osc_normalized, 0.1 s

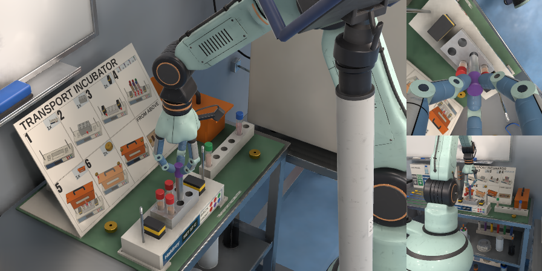R 389 129 975, 0 0 -100, -51 86 0, 12, tips 0 -13 145, 12 7 146, -13 7 146. Base. Camera -389 910 1884, 54 -59 -60, -74 -67 0

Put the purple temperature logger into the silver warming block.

[0.002, 0.003, -0.013, 0.000, 0.000, 0.000, 0.61, 0.000, 0.000, 0.000, 0.000, 0.000, 0.000, 0.000, 0.000, 0.000, 0.000, 0.000, 0.000]
